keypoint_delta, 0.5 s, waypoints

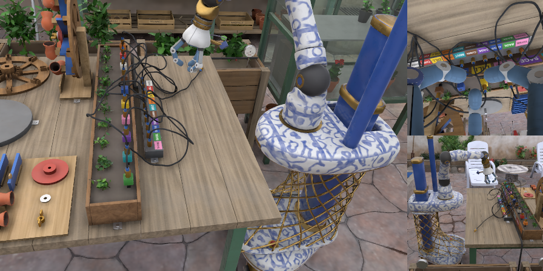R -7 567 1052, -25 97 -6, -49 -18 -85, 26, tips 0 -21 132, 18 11 133, -18 11 132. Base. Camera 805, 6 63 77, 100 -9 0

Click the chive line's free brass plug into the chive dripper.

R541507600517485565553518563t500499500i500500500m500500500 B500500500
